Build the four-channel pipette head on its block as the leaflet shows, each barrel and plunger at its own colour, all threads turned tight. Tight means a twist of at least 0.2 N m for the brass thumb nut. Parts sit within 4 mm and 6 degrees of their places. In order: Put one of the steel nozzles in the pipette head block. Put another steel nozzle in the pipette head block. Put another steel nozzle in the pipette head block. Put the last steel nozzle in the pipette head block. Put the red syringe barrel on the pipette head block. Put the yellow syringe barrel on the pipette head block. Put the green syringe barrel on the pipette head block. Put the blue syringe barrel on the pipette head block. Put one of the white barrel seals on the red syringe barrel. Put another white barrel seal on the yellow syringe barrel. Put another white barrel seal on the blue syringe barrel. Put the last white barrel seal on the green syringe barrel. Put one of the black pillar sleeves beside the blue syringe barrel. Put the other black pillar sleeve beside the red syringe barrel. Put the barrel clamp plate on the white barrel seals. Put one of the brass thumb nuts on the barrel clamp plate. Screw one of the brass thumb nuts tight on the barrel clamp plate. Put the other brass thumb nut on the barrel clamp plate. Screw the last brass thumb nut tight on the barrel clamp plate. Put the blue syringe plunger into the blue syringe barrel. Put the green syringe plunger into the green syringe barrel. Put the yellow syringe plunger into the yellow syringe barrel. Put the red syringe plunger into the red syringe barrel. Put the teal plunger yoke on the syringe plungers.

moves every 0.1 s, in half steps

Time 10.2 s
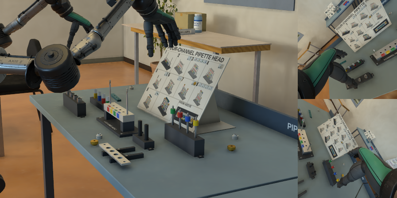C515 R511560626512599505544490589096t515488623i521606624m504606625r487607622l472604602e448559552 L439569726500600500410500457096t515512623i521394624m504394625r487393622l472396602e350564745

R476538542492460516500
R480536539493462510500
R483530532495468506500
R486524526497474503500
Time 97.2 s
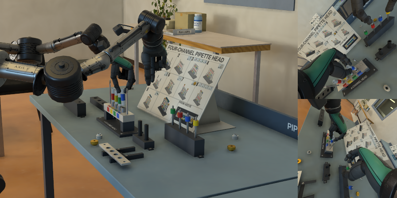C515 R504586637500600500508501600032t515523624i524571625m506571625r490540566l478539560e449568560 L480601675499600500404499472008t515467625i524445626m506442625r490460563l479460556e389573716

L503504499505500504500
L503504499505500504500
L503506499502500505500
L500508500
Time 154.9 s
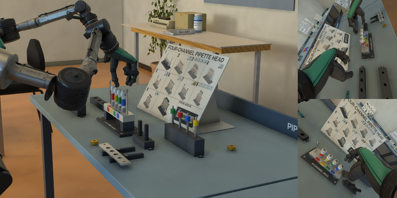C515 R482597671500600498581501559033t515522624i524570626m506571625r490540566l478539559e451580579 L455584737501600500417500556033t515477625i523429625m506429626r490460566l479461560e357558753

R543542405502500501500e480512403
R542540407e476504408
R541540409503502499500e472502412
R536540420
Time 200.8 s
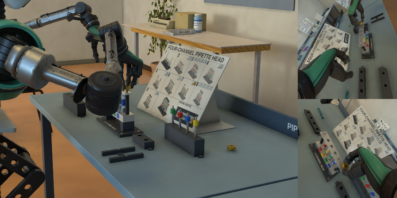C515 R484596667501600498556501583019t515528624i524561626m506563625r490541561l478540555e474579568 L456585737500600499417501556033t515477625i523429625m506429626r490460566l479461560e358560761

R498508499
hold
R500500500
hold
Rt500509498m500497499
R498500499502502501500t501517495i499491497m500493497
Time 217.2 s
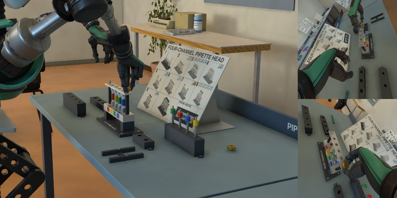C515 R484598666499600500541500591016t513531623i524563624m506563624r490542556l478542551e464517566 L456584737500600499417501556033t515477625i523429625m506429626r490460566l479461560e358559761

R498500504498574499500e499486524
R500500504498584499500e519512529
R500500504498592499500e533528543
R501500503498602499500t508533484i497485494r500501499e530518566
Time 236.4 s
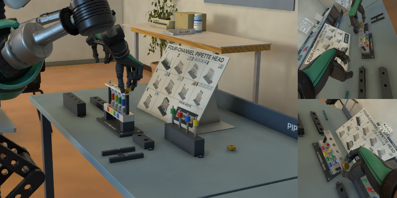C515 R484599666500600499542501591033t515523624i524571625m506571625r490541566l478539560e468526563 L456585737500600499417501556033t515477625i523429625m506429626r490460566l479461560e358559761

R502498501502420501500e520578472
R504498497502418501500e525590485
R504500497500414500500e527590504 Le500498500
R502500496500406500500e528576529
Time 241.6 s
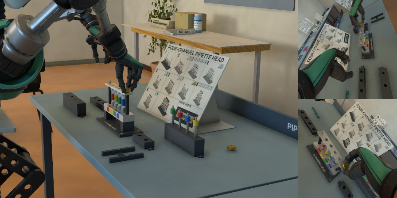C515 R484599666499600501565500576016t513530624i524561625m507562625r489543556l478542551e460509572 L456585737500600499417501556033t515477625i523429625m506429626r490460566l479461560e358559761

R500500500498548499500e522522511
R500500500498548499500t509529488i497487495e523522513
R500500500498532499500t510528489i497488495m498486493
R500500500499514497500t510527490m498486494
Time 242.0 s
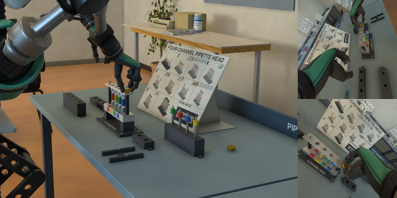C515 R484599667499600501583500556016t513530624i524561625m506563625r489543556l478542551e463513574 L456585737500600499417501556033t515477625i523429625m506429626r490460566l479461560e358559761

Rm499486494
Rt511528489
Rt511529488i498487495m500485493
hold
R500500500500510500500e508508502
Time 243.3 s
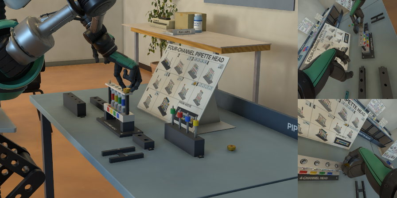C515 R485599668501600501600499507002t528542620i524557624m505563625r489543556l478542551e467515586 L456585738500600499417501556033t515477625i523429625m506429626r490460566l479461560e358559761

R497498492t491515494i498490497m500485494
Rt491508497i498491497m500488495
Rt493506498i498493497m500490496
Rt492494502i499501499m500498498r500499504l501498502
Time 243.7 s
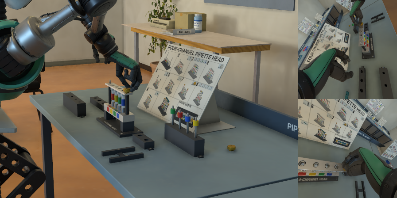C515 R485599668501600501600499506000t528548619i523556624m506560625r489543556l478542551e467515587 L456585738500600499417501556033t515477625i523429625m506429626r490460566l479461560e358559761

R495498493499498502500t491480505i501511501m500507500l501498507
Rt490474506i501514501m500511500r500498508l500498505
R493500492499486502500t488471506m501511501l500499503
R493504492500464500500t487473504m501506500r500499505l500500502
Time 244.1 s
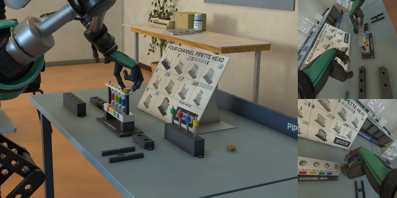C515 R485598668500600501600500507020t525533622i524568625m506569625r490541563l478539557e467515585 L456585738500600499417501556033t515477625i523429625m506429626r490460566l479461560e358559761

R499500497500440500500t490489500m500501500l501500502
R500500500500420500500t497501500
R500500500500414500500t500506500l501500502e509550413
R498498499501424498500
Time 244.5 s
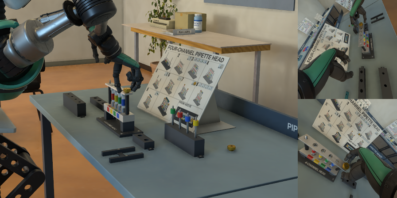C515 R484599667500600500582500557036t514519624i524571625m506571625r490540566l479539559e469522571 L456585737500600499417501556033t515477625i523429625m506429626r490460566l479461560e358559761

R498498499503446499500
R500498500503474499500t501501500
hold
hold
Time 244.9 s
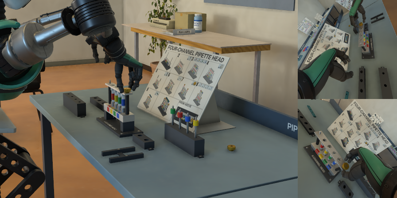C515 R484599667500600501566499575034t515522624i524571625m506571625r490540566l479539560e469526565 L456585737500600499417501556033t515477625i523429625m506429626r490460566l479461560e358559761

hold
R498500499499500502500t500505500i500495500m500496500
Rt500510500i500490500m500490500
Rm500492500
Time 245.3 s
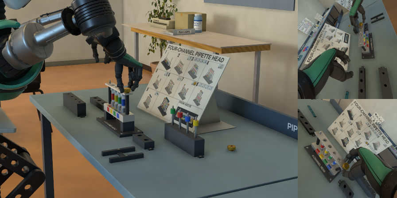C515 R484599666500600500566500575025t515527624i524566625m506567625r490540566l479539560e469526565 L456585737500600499417501556033t515477625i523429625m506429626r490460566l479461560e358559761

Rt501510498i499496499m500496499r500500499l500500499
R500500500500502500500t502523492i498492497m500491496r500500497l500500497
R500500500500506500500t504535484i497485494m499485492
R502498501500524500500t504536482i498484493m499483491r500500497l501501497
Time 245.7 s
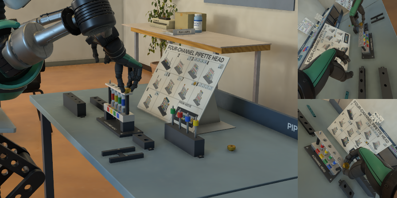C515 R484599666499600500567500574017t515531624i523562625m506564625r490540564l478539557e469526565 L456584737500600499417501556033t515477625i523429625m506429626r490460566l479461560e358559761

R502498501500544500500t504537482i497482493m499481491r500500497
R504498502500554500500i497482493l501501498e501474543
R504498500498554499500r500500497l500500498
R504498500498554499500l500500498
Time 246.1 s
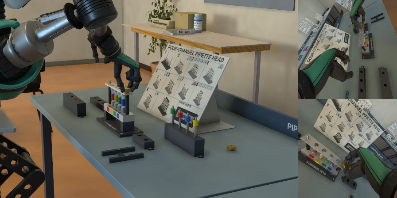C515 R484599667499600500588500548015t510532623i524560624m505564624r490540561l479540555e469522573 L456584738501600499417501556033t515477625i523429625m506429626r490460566l479461560e358559761

R504498497500554500500t511537482i497484494r500501497l500500498
R504498495500556500500e499482553
R504498495500554500500t515536482i497486494m500480490r500501498l500501498
R504498497500538500500
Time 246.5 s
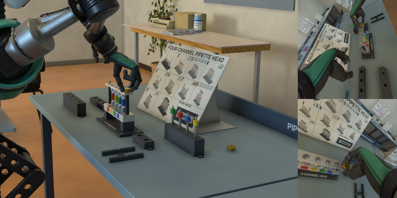C515 R484599667500600501599500513013t506533623i525559624m504564624r490541558l478541552e469519583 L456584738500600499417501556033t515477625i523429625m506429626r490460566l479461560e358559761

Rt518535483m501481491r500501498
hold
Rt520535483r500501499l500501499
Rt516527490i497489496m501486494
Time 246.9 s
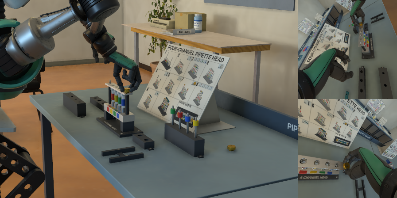C515 R484599667500600501600500506013t506533623i526559624m504564624r490542556l478542551e469519585 L456585737500600499417501556033t515477625i523429625m506429626r490460566l479461560e358559761

Rt506510498i498496499m500495498l501500500
Rt499500500i500501500m499500500r500499500l500499501
R504498497500500500500t500499500i499501500m499501500
R502500496498496499500t501499500i500502500m500502500
R501500498500476500500t501499500i500502500m500503500
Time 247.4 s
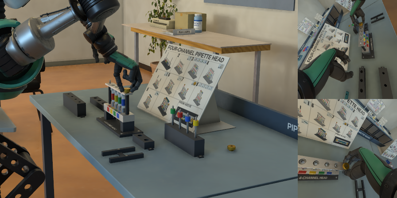C515 R485599667500600501600500507017t504530623i526561624m503564624r490541556l478541552e469519585 L456585738500600499417501556033t515477625i523429625m506429626r490460566l479461560e358559761

R500498500500454500500t502494500i500506500m500506500r500500502l501500501e500510455
R498498499500428500500t507491500i499509500m501507500r500500504l501498503
R498498499500414500500t508493501i498507501m502504501r500501505l501498503e496526420
R499500497500420500500t506497501i498504501m502501501r500499505l501499505
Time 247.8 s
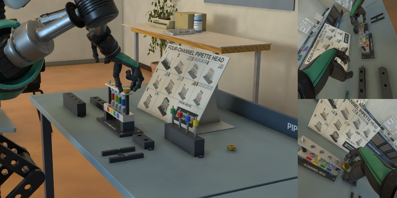C515 R484599667500600500586501551033t511522623i525570625m505572625r490541560l478539554e469522572 L456585737500600499417501556033t515477625i523429625m506429626r490460566l479461560e358559761

R498498499503436499500t503500501r500499504
R500500500503464499500t502501500r500499503l500500503
R500500500500486500500m501500500r500500502l500500502
R500500500r500500502
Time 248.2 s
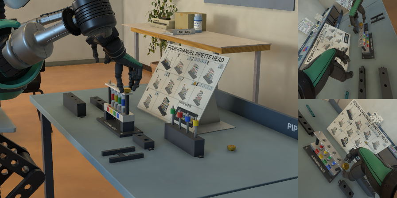C515 R484599666500600500567500575034t514522624i524571625m506571625r490540565l479539558e469526565 L456585737500600499417501556033t515477625i523429625m506429626r490460566l479461560e358559761

hold
Rt501502501i500497500m500497500l500500501
Rt501507501i500491500m500491500
R500498500500502500500t500511500i500489500m500489500
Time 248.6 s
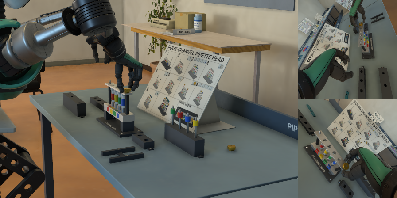C515 R484599666500600500567500575028t515525625i524567626m506568626r490540566l478539560e469526565 L456585737500600499417501556033t515477625i523429625m506429626r490460566l479461560e358559761

Rt500506499i500497499m500497499
R500498500500502500500t501518494i499492497m499492496r500501498l501500498
R498500499t504532486i497486494m499485492r500500497
R500498500503506499500t505539481i497482493m499482491l501500497
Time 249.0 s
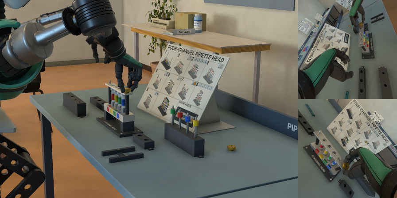C515 R484599666500600500568500574017t515530624i524562625m506564625r490540564l479539558e469526565 L456585737500600499417501556033t515477625i523429625m506429626r490460566l479461560e358559761

R502498501500524500500t504537482r500500497e499486520
R502498501500544500500i497482493m499481491r500500497l501500497
R502498501500554500500r500500497
R502498501500554500500r500500497l500500498
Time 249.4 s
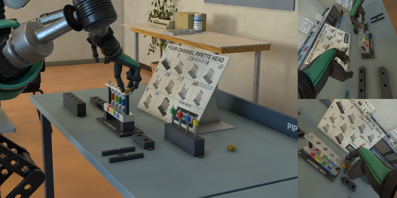C515 R484599667500600501584500554015t512532624i524561624m505563625r491540561l480539555e469523571 L456585737500600499417501556033t515477625i523429625m506429626r490460566l479461560e358559761

R504498500500554500500t509536483r499500497l500500498e500476551
R504498497500554500500
R504498497498556499500t514536483r500501498l500501498
R504498497498554499500
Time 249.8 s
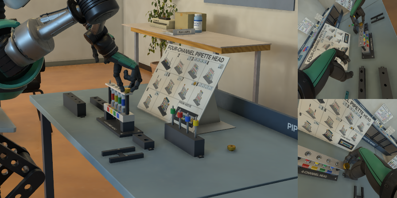C515 R484599667500600501598500520014t506532623i524559624m505564625r490540558l479540553e469519581 L456585738500600499417501556033t515477625i523429625m506429626r490460566l479461560e358559761

R502498496500536500500t517535484i497486495
R502498496500516500500t519534484r499501499l500501499
Rt519533485
Rt520532485m501482491r499501499l500501499
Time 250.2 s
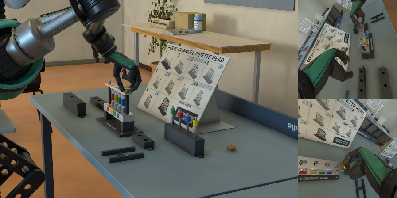C515 R484599667501600501600499505014t506532623i525559625m505563625r490541556l478541551e469519586 L456585737500600499417501556033t515477625i523429625m506429626r490460566l479461560e358559761

Rt515524491i497490496m501487494
Rt505509498i499496499m500495498
Rt499500500i499500500m499500500r500500501l500499501
Rt500499500i500501500m499501500
Rt501499500i500502500m499502500
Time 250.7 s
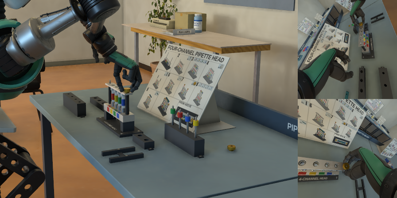C515 R485599667501600501600499504018t505530623i525561625m505565625r490542557l478541552e469519586 L456585737500600499417501556033t515477625i523429625m506429626r490460566l479461560e358559761

Rt501499500i500502500m499502500
Rt502494500i500506500m500506500r500499501l501500501
Rt506489501i499511500m501509500r500500503l501499504
Rt507492501m502506500r500499504l501499503
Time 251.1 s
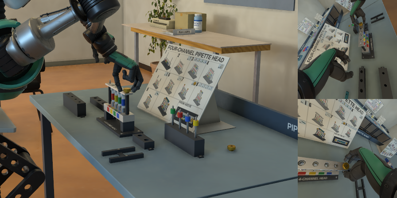C515 R485599667501600501600499504034t509522624i525570625m505573625r490541559l478540554e469519586 L456585737500600499417501556033t515477625i523429625m506429626r490460566l479461560e358559761

Rt506496501i499505500m501502500
R500496500t504500500i499501500m501499500r500500502l500500502
R500478500r500500502
R504458497r500500502e488482488
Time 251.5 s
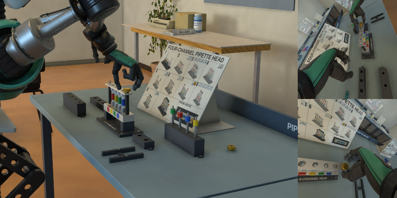C515 R485596667500600501600500504037t514521624i524573625m506573625r490541562l478540557e469518585 L456585737500600499417501556033t515477625i523429625m506429626r490460566l479461560e358559761

R522452486499498502500r500500502l501500502e487486472
R546462474499496502500r500500502e492498456
R573492460500494500500r500500502l500500502
R593516452500492500500r500500502
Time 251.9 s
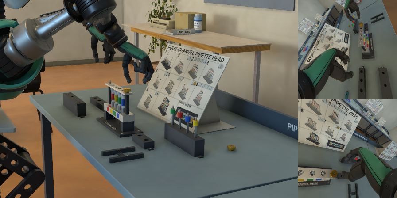C515 R496591661500600500600500507037t514521624i524573625m506572625r490540565l478539559e468518577 L456584737501600499417501556033t515477625i523429625m506429626r490460566l479461560e358559761

R599532448500492500500l500500501
R599532448501492498500e512552448
R599530448501492498500e509550453
R599530448500492500500e509552460
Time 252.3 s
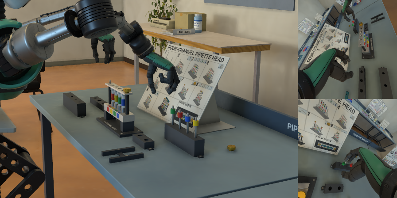C515 R517597650499600500599501513037t514521624i524573625m506572625r490541566l478539559e470528566 L456584737501600499417501556033t515477625i523429625m506429626r490460566l479461560e358559761

R599530448501492498500e508554466
R599532448501492498500
R599532448501492498500
R599530448501492498500
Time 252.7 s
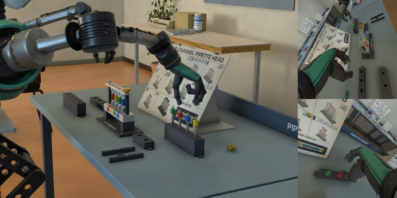C515 R538605639499600500598501519037t514521624i524573625m506572625r490541566l478539559e472537561 L456585737500600499417501556033t515477625i523429625m506429626r490460566l479461560e358559761

R598530450501492498500
R599528448501492498500e511520514
R598530450501494498500
R594534452501494498500
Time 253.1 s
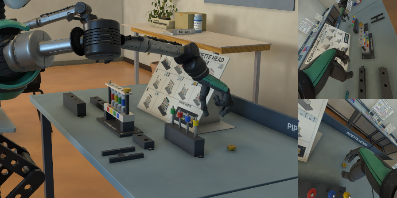C515 R558611628499600499597501524037t514521624i524573625m506572625r490541566l478539559e474543563 L456585737501600500417501556033t515477625i523429625m506429626r490460566l479461560e358559761

R579550461501494498500
R561564472501494498500
R534562485
R512548497
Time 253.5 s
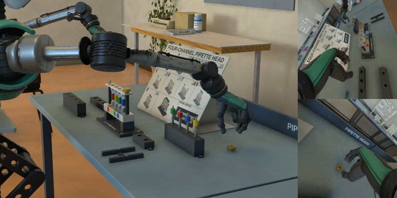C515 R569624622499600499596501527037t514521624i524573625m506572625r490541566l478539559e477551569 L456585737500600499417501556033t515477625i523429625m506429626r490460566l479461560e358559761

R501524503
hold
hold
R499500502
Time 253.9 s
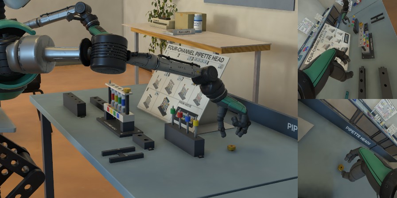C515 R569626622499600500596501527037t514521624i524573625m506572625r490541566l478539559e478553570 L456585737500600499417501556033t515477625i523429625m506429626r490460566l479461560e358559761

hold
hold
hold
R500516500
R503532499498500499500e503508512
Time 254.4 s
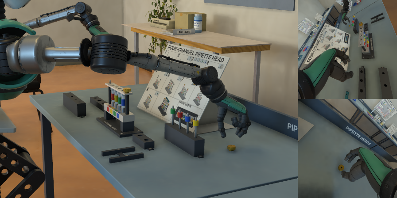C515 R569627623500600500596501527037t514521624i524573625m506572625r490541566l478539559e478554570 L456585737500600499417501556033t515477625i523429625m506429626r490460566l479461560e358559761

R503540499
R502538501
R500530500
R500518500
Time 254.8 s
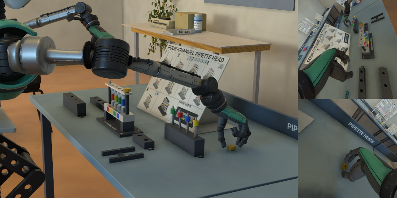C515 R569635623500600499596501527037t514521624i524573625m506572625r490541566l478539559e478557573 L456585737500600499417501556033t515477625i523429625m506429626r490460566l479461560e358559761

R501508498
hold
hold
hold
R497500501t501504500i500496500m500495500
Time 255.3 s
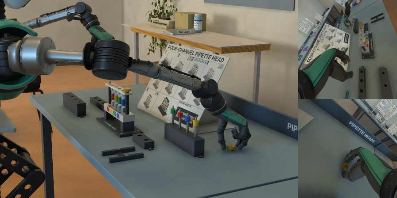C515 R569636622500600499596500527036t514521624i524572625m506572625r490541566l478539559e479557573 L456585737500600499417501556033t515477625i523429625m506429626r490460566l479461560e358559761

hold
Ri500496500m500495500
Rt500503500i500496500m500495500
Rt500503500i500496500m500495500
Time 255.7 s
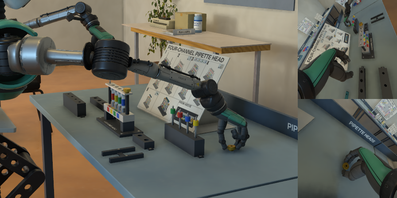C515 R569636623500600499596500527026t515525624i524567625m506565625r490541566l478539559e478557573 L456585737500600499417501556033t515477625i523429625m506429626r490460566l479461560e358559761

Rt500503500i500496500m500495500
Rt500503500i500496500m500495500
Rt500499500i500496500m500501500
Ri500496500
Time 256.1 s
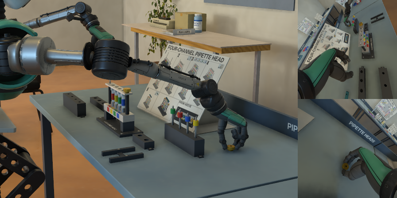C515 R569636623500600499596500527022t515525624i524562625m506563626r490541566l478539559e478557573 L456585737500600499417501556033t515477625i523429625m506429626r490460566l479461560e358559761

Ri500496500m500501499
Rt500502500i499500500m500499500
Rt500506499i499500499m500497499r500500499l501500499
Rr500500497l501500498
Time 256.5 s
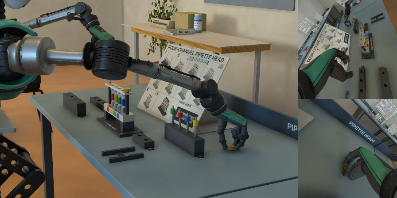C515 R569636622500600499596500527021t515526624i523562625m506563625r490541565l479539559e478557573 L456585737500600499417501556033t515477625i523429625m506429626r490460566l479461560e358559761

Ri500498499l501500497
Rr500500497
Rt500503500l500500498
R499494502r500501498l500501498
R499476502
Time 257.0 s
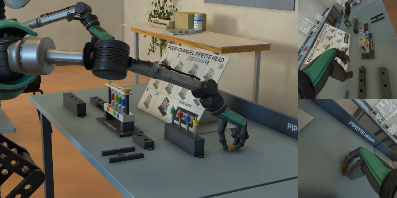C515 R569636623500600499596500527020t515526624i524561625m506563625r490540562l479540556e478557573 L456585737500600499417501556033t515477625i523429625m506429626r490460566l479461560e358559761

R497454501
R494436504t501505499i500498500m500497500
R487426509500498500500e492462480
R475422519500494500500e492458480
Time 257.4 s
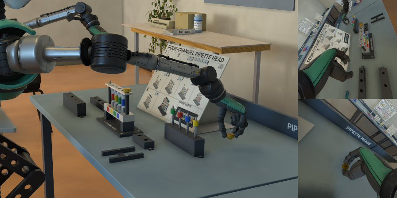C515 R568624624500600499596500528020t515527624i524561625m506562626r490541561l479540555e477551570 L456585737500600499417501556033t515477625i523429625m506429626r490460566l479461560e358559761

R462426528500492500500e487456476
R446436543499490502500
R432450553499488502500
R420460563500484500500
